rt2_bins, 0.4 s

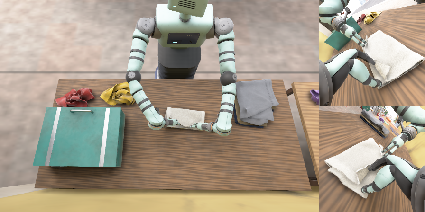R 602 -65 40, -18 0 -98, 5 100 -1, 50, tips 7 3 104, 18 59 105, 4 72 107. L 624 111 39, -17 0 -99, 5 100 -1, 56, tips 6 -3 104, 17 -60 105, 4 -83 106. Base. Camera 872 -132 1135, -33 -1 -94, -1 100 -1

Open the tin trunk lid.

0 129 128 129 128 126 128 81 128 128 128 128 128 128 128 133 127 128 128 128 128 128 128 79 128 128 128 128 128 128 128 128 128 128 128 128
